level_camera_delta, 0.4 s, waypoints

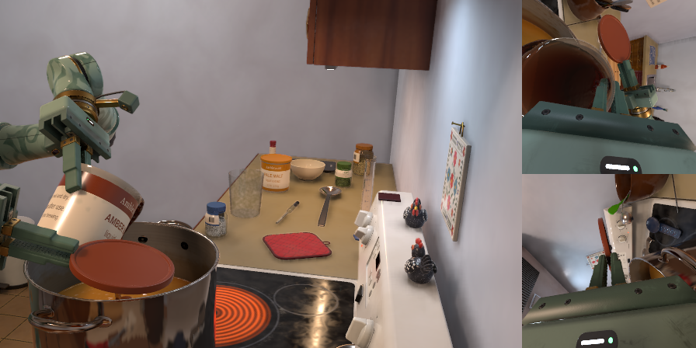R -226 275 607, 97 26 1, -26 97 0, 9. L -247 230 727, 23 63 -75, -36 -66 -66, 9. Base. Camera 635, 1 27 96, 100 -4 0

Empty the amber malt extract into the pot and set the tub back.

R499499500500500500491 L501494508484500509491 B500500500
